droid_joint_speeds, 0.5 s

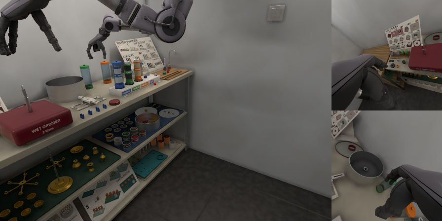R joints 3 18 94 5 -62 23, 497 -412 1038, -1 0 -100, 95 -32 -1, 73, tips 15 3 124, 24 91 125, 5 91 125, -11 40 66, -27 37 59. L joints 19 3 107 3 -89 1, 553 285 1184, 0 0 -100, -100 0 0, 96, tips 15 12 123, 26 -105 124, 5 -106 125, -16 -106 122, -40 -102 103. Torso joints 716. Base. Camera 301 899 1252, -15 -89 -42, -98 17 -3

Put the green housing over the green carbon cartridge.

[0.71, 0.16, -1.10, 0.74, 0.37, -1.10, 0.24, 0.000, 0.000, 0.000, 0.000, 0.000, 0.000, 0.000, 0.000, 0.000, 0.000, 0.000, 0.000, 0.000, 0.000, 0.000, 0.00, 0.00, 0.00, 0.00, 0.00, 0.00, 0.00, 0.000, 0.000, 0.000, 0.000, 0.000, 0.000, 0.000, 0.000, 0.000, 0.000, 0.000, 0.000, 0.000, 0.000, 0.000, 0.000, 0.000, 0.000, 0.000]
